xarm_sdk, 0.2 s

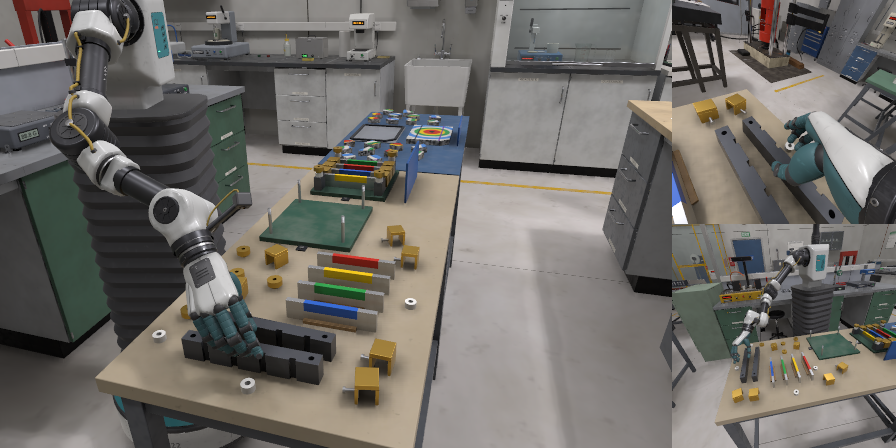R 408 -733 914, 42 2 -91, 24 -97 9, 51, tips 15 29 125, 21 106 124, 4 85 126, -12 76 121, -27 66 109. Base. Camera 562 -1324 1381, -3 90 -43, 100 2 -1
arm.set_servo_cartesian([408.3, -733.0, 913.7, 174.6, -24.0, 16.1])
arm.set_gripper_position(454)
arm.move_thumb(14.9, 28.9, 124.7)
arm.move_index(21.1, 105.7, 124.2)
arm.move_middle(4.0, 84.8, 125.7)
arm.move_ring(-12.5, 75.8, 121.4)
arm.move_little(-27.3, 65.9, 109.5)
base.move(0.0, 0.0, 0.0)

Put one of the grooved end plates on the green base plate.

arm.set_servo_cartesian([408.4, -733.9, 910.6, 174.6, -24.0, 16.1])
arm.set_gripper_position(456)
arm.move_thumb(14.8, 28.9, 124.7)
arm.move_index(21.1, 105.6, 124.3)
arm.move_middle(4.0, 84.6, 125.7)
arm.move_little(-27.2, 65.7, 109.5)
base.move(0.2, 0.1, 0.0)
